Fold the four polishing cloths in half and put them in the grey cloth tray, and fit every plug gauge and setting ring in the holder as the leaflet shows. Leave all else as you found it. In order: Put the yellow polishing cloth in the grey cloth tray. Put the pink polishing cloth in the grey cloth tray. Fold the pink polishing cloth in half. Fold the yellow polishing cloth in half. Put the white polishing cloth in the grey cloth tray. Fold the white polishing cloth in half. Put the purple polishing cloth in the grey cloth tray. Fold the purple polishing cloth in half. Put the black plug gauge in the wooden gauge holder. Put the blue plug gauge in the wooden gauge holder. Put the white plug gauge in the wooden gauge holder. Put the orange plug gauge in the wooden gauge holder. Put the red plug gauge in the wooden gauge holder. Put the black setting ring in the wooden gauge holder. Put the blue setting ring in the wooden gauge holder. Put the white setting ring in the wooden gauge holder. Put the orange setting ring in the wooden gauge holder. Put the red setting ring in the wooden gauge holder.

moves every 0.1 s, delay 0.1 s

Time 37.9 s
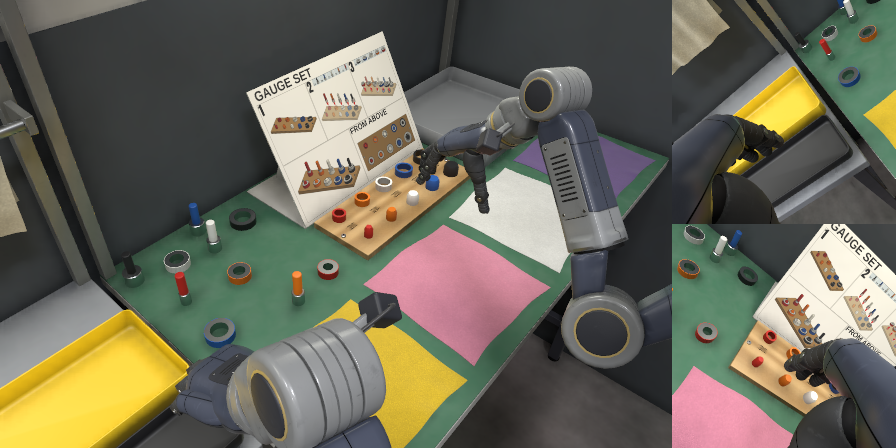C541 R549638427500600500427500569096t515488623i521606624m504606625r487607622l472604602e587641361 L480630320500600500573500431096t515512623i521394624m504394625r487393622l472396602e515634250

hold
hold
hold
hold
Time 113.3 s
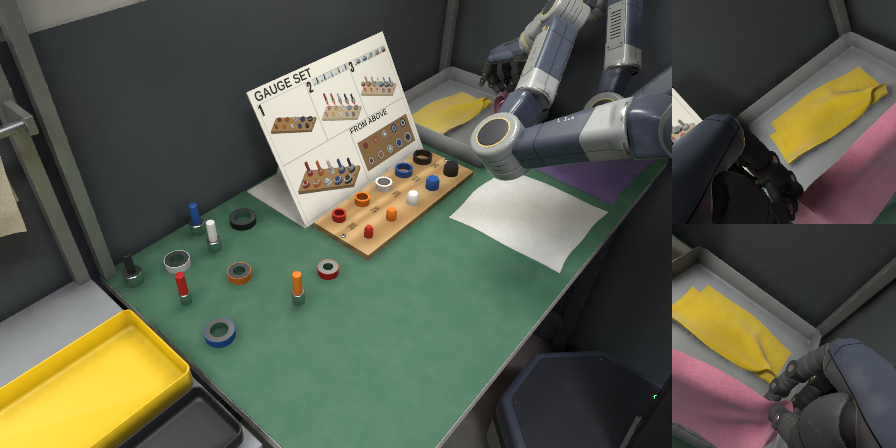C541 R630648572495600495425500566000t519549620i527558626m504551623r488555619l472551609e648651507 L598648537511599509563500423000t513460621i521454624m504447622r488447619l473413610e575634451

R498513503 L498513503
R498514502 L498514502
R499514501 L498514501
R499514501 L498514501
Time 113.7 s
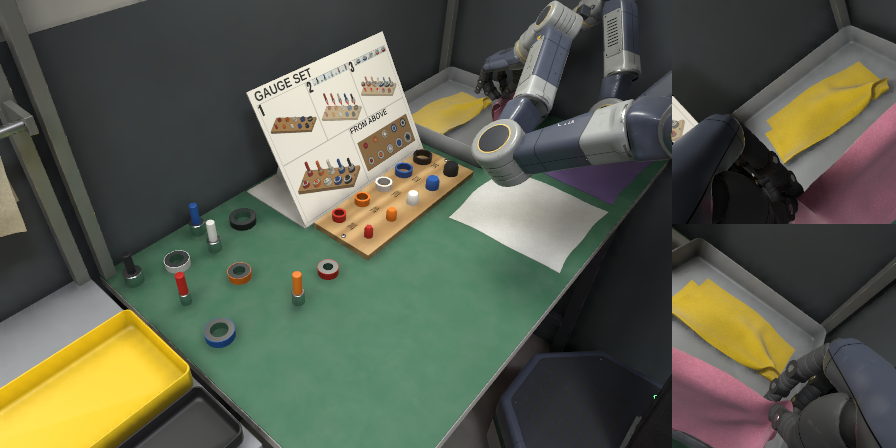C541 R629654573495600495425500566000t519549620i527558626m504551623r488555619l472551609e651654505 L597654539511599509563500423000t513460621i521454624m504447622r488447619l473413610e576637450

R498514502500500500500 L498514501
R496513503 L496513503500500499500
R494512504499500499500 L494512505499500499500
R493511506 L493511506
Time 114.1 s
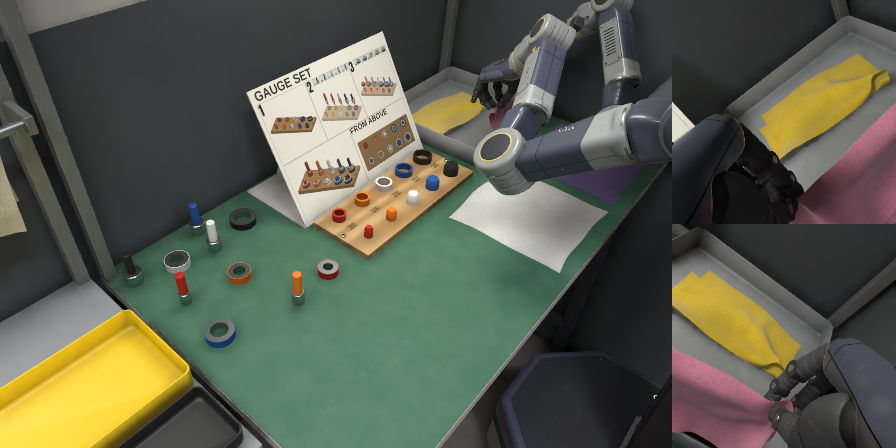C541 R627659575496600495425500566000t519549620i527558626m504551623r488555619l472551609e653656503 L596659540511599509563500423000t513460621i521454624m504447622r488447619l473413610e576639449

R493511506499500499500 L493511506499500499500e499499500
R493510506 L493511506
R493510506500500499500 L492510506
R493510507500500499500 L493510506499500499500
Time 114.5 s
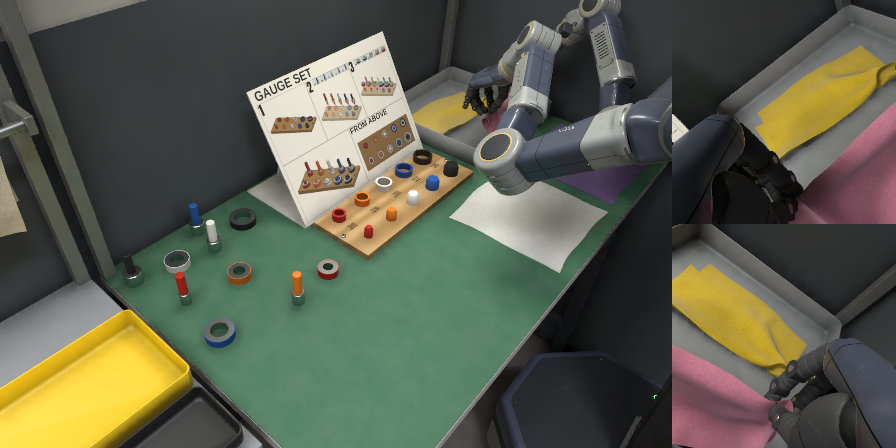C541 R624665578497600493425503566000t519549620i527558626m504551623r488555619l472551609e653656504 L592665543513599507563497423000t513460621i521454624m504447622r488447619l473413610e577639449

R492510507499500499500 L493510506
R492509507499500499500 L492509507499500499500
R492509507499500499500 L492509507499499498500
R492509507499500499500 L492509507
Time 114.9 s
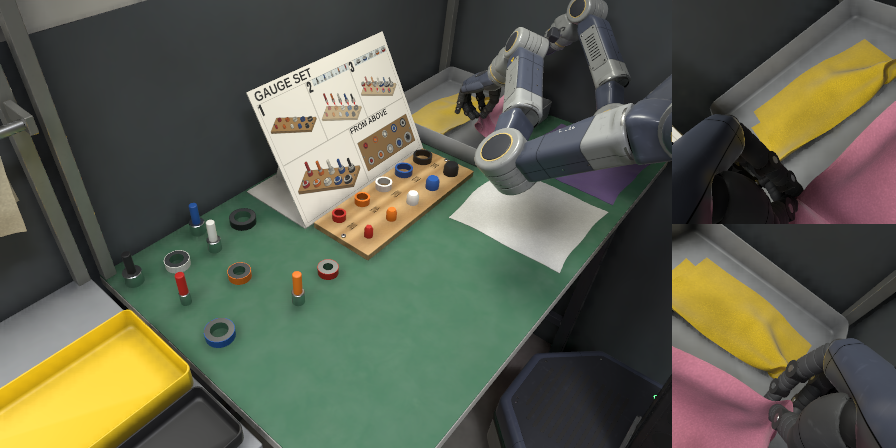C541 R620670581499600491425505566000t519549620i527558626m504551623r488555619l472551609e652655506 L588670547514599505563495423000t513460621i521454624m504447622r488447619l473413610e577639450

R492509507499501499500 L491509507499500499500
R492509507499501498500e495494504 L491509507499500499500
R492509507e494494504 L492509507499500499500
R492508506500500499500 L493508506
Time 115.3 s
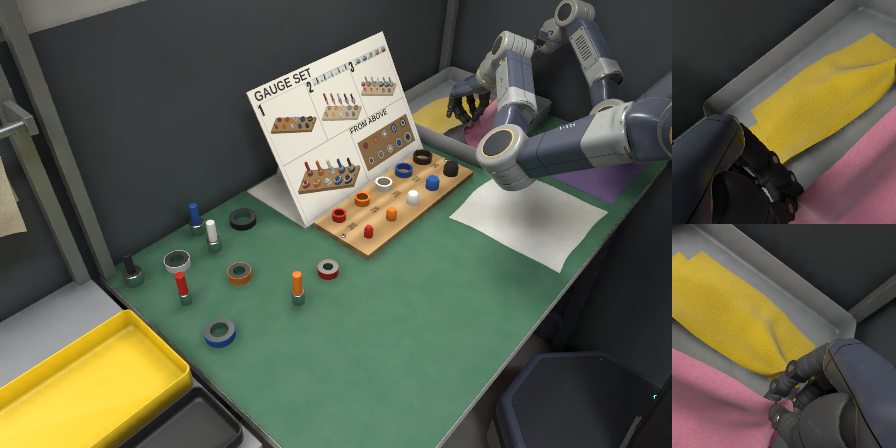C541 R617674585501599489426508566000t519549620i527558626m504551623r488555619l472551609e651654507 L585674550516599503563492423000t513460621i521454624m504447622r488447619l473413610e578639451

R494507505499500499500 L494506505500500499500
R495504503 L496504504500500499500
R497503502 L497503502
L499502500
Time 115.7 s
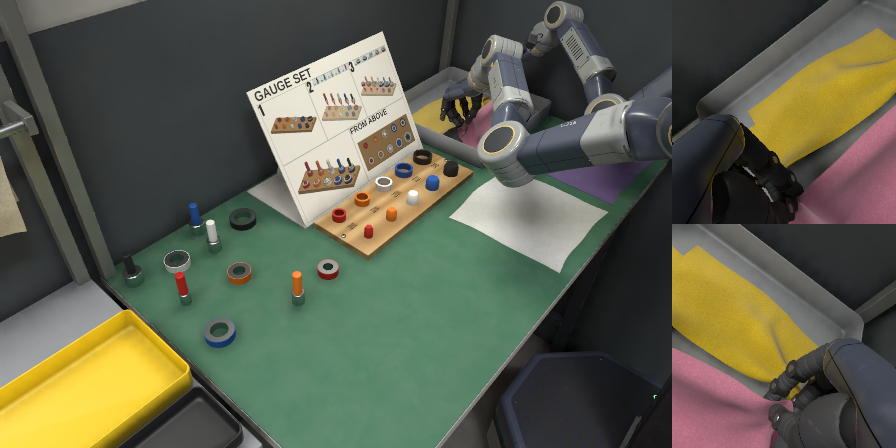C541 R614677587503599488426510566000t519549620i527558626m504551623r488555619l472551609e650652509 L582677553518598502563490423000t513460621i521454624m504447622r488447619l473413610e579638453

L500500499
hold
hold
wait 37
R499500500 L500500500499500499500
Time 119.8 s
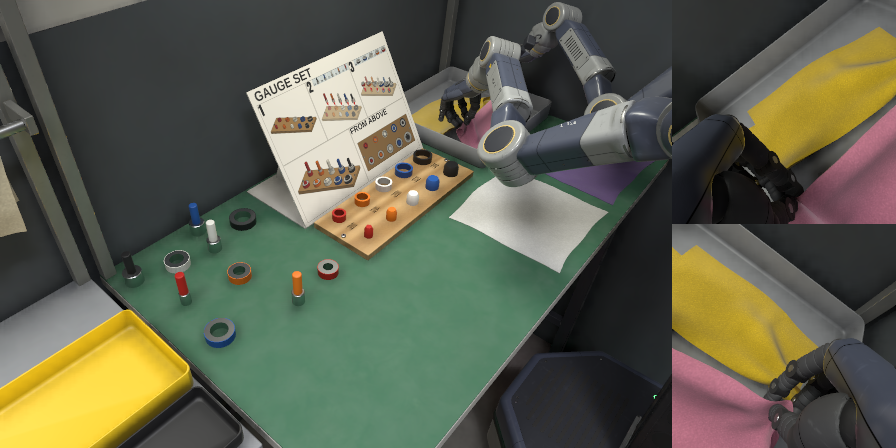C541 R613677587503599488426510566000t519549620i527558626m504551623r488555619l472551609e650652509 L581678553518598502563490423000t513460621i521454624m504447622r488447619l473413610e579638453

R498501502500500499500 L498502502
R496503503 L496503503
R495504504499500499500 L495504504
R494505505 L494505505499500499500
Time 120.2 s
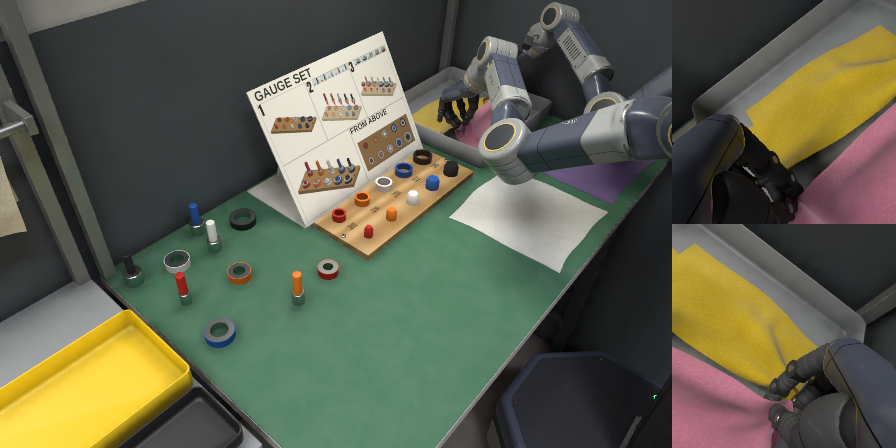C541 R612678589504599488426511566000t519549620i527558626m504551623r488555619l472551609e650652510 L581679554519598501563489423000t513460621i521454624m504447622r488447619l473413610e579637454

R493506506499500499500 L493505506
R493506507 L493506506499499499500
R493506507499500499500 L492506506499499499500
R492505507 L492505507499500499500
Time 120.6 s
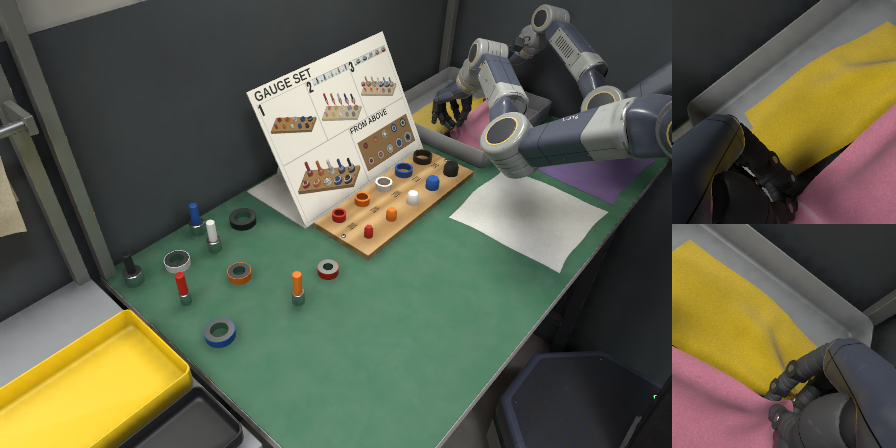C541 R609681591505599486426513566000t519549620i527558626m504551623r488555619l472551609e649650513 L577681557521598500563487423000t513460621i521454624m504447622r488447619l473413610e581636457

R492505507500500499500 L492505507
R493504506500500499500 L493504506
R494503505 L494503504500500500500
R496502503500500500500 L496502503
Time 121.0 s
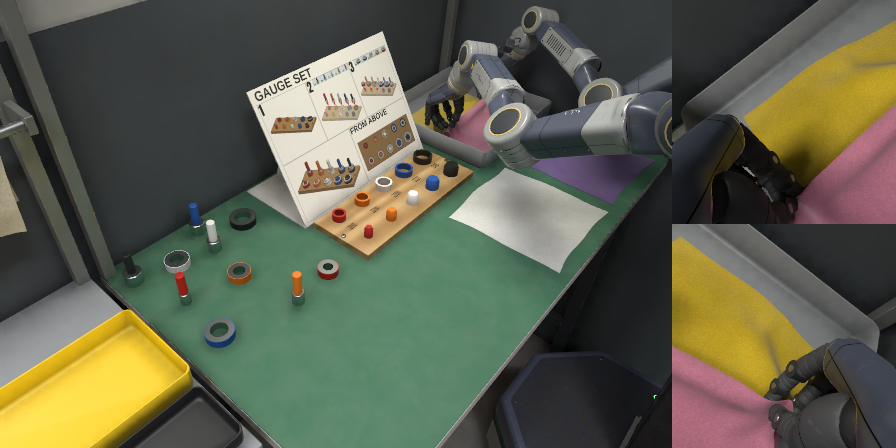C541 R606684595507599485426516566000t519549620i527558626m504551623r488555619l472551609e648646517 L574684561522598499563485424000t513460621i521454624m504447622r488447619l473413610e583633462

R497501501 L497501502
R499500500500500500500 L498500500500500500500
hold
R500499499
